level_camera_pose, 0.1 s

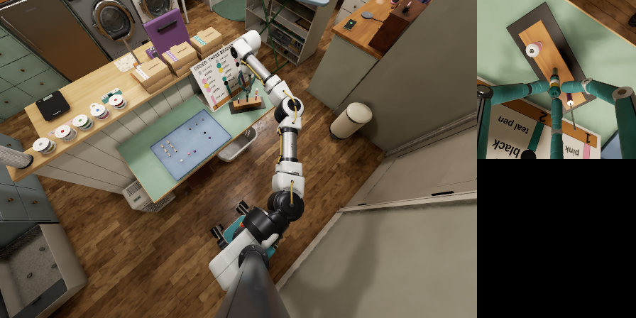R 54 802 763, 0 100 0, -74 0 -68, 18, tips 0 -18 199, 12 7 199, -13 8 199. Base. Camera 952, 0 93 36, 100 0 0
R513700441500600500426500432018t500500500i500500500m500500500 B500500500

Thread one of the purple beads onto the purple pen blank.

R513700441500600500426500432041t500489500i512507500m489506500
